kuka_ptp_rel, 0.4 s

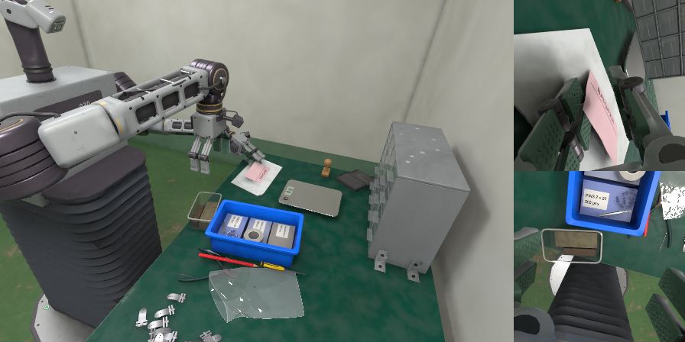R joints 105 14 -86 89 105 -97 76, 503 68 266, 0 0 -100, 0 -100 0, 112. L joints -39 35 36 118 86 -35 48, 486 510 37, 90 -22 -38, 37 -9 92, 30. Torso joints 221. Camera 843 -539 667, -27 80 -53, 94 35 5

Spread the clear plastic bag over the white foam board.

L: PTP_REL {A1 -0.58, A2 9.82, A3 1.02, A4 0.17, A5 -7.03, A6 -8.78, A7 13.64}
